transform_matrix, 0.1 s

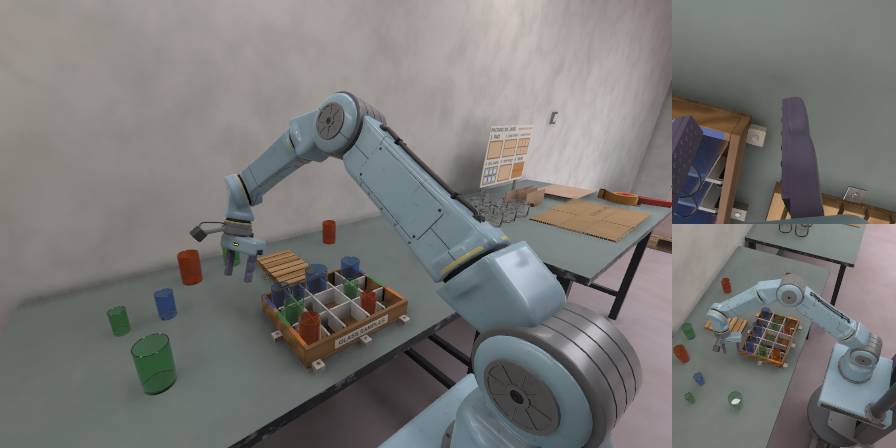R 650 156 118, -16 31 -94, 90 44 -1, 52. Base. Camera -4 315 476, 76 -54 -35, -58 -82 1
matrix: -0.409 0.899 -0.158 0.650 0.843 0.438 0.312 0.156 0.350 -0.005 -0.937 0.118; gripper: 0.052
base: 0.000 0.000 0.000

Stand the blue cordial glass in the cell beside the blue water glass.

matrix: -0.264 0.959 -0.104 0.675 0.899 0.284 0.334 0.190 0.350 -0.005 -0.937 0.118
